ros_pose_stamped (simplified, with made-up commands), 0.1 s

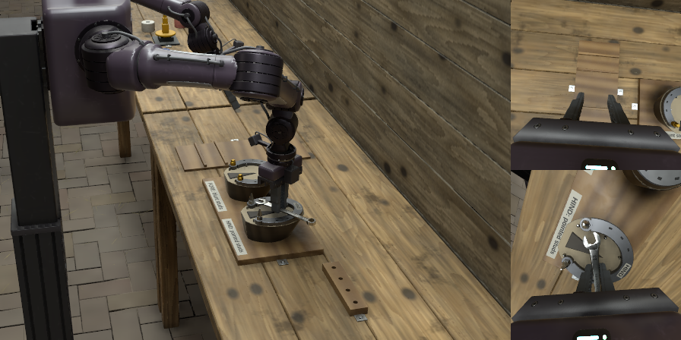R 455 -153 99, -1 0 -100, 82 58 -1, 13. L 459 348 169, 43 -1 -90, 0 -100 1, 44. Camera -25 -1727 1029, 23 86 -45, 97 -25 2
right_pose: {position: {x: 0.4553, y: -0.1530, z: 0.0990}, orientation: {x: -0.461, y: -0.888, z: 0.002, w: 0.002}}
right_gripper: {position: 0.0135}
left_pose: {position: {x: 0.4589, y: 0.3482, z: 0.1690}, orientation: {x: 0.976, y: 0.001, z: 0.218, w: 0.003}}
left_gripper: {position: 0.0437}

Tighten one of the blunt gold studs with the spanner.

right_pose: {position: {x: 0.4589, y: -0.1544, z: 0.1175}, orientation: {x: -0.443, y: -0.896, z: 0.003, w: 0.002}}
right_gripper: {position: 0.0001}
left_pose: {position: {x: 0.4587, y: 0.3481, z: 0.1691}, orientation: {x: 0.976, y: 0.001, z: 0.218, w: 0.003}}
